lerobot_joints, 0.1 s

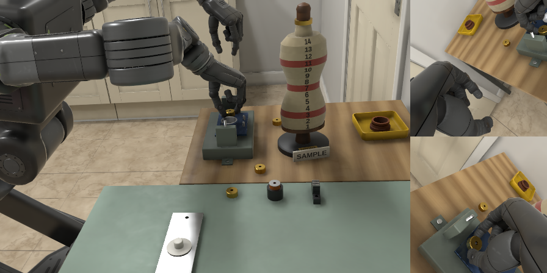R joints 106 18 -104 113 53 -70 86, 464 36 58, -1 0 -100, 95 33 -1, 7, tips 13 31 124, 15 63 125, 6 43 70, -10 40 63, -21 39 56. L joints 112 74 -96 126 82 -59 24, 450 246 138, 0 0 -100, -86 51 0, 18, tips 15 -24 125, 16 -70 126, 6 -44 74, -10 -41 66, -22 -39 60. Torso joints 184. Base. Camera 559 -920 518, -15 86 -48, 99 11 -10
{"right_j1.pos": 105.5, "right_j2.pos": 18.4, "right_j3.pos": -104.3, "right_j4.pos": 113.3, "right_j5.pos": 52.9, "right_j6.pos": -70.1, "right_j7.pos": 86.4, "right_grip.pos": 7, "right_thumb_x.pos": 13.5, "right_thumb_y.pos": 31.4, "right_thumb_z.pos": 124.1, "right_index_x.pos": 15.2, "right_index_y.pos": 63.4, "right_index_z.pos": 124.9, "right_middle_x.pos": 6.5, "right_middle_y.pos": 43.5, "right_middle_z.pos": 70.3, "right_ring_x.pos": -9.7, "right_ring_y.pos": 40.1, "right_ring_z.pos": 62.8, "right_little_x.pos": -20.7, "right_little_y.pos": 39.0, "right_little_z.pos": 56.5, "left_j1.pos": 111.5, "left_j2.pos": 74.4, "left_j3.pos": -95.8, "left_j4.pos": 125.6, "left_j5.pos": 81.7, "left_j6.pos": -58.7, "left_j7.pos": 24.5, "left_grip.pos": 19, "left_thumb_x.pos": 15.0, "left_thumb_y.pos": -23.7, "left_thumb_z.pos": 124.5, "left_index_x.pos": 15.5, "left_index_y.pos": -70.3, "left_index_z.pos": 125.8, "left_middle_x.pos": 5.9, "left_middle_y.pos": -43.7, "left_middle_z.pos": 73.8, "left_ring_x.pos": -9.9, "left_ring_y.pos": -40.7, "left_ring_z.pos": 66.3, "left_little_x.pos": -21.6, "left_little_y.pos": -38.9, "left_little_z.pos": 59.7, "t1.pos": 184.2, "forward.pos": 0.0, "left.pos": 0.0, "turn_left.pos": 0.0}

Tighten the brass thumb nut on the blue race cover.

{"right_j1.pos": 103.2, "right_j2.pos": 8.2, "right_j3.pos": -101.5, "right_j4.pos": 106.9, "right_j5.pos": 57.0, "right_j6.pos": -93.7, "right_j7.pos": 114.5, "right_grip.pos": 0, "right_thumb_x.pos": 16.3, "right_thumb_y.pos": 45.7, "right_thumb_z.pos": 120.2, "right_index_x.pos": 16.6, "right_index_y.pos": 51.0, "right_index_z.pos": 121.3, "right_middle_x.pos": 6.5, "right_middle_y.pos": 43.5, "right_middle_z.pos": 67.3, "right_ring_x.pos": -9.8, "right_ring_y.pos": 40.6, "right_ring_z.pos": 61.3, "right_little_x.pos": -20.2, "right_little_y.pos": 39.2, "right_little_z.pos": 55.1, "left_j1.pos": 111.4, "left_j2.pos": 74.3, "left_j3.pos": -95.9, "left_j4.pos": 125.6, "left_j5.pos": 81.6, "left_j6.pos": -58.6, "left_j7.pos": 24.5, "left_grip.pos": 19, "left_thumb_x.pos": 15.2, "left_thumb_y.pos": -23.9, "left_thumb_z.pos": 124.5, "left_index_x.pos": 15.4, "left_index_y.pos": -69.8, "left_index_z.pos": 125.8, "left_middle_x.pos": 5.8, "left_middle_y.pos": -43.8, "left_middle_z.pos": 74.1, "left_ring_x.pos": -10.0, "left_ring_y.pos": -40.8, "left_ring_z.pos": 66.3, "left_little_x.pos": -21.3, "left_little_y.pos": -38.9, "left_little_z.pos": 59.7, "t1.pos": 185.1, "forward.pos": 0.0, "left.pos": 0.0, "turn_left.pos": 0.0}
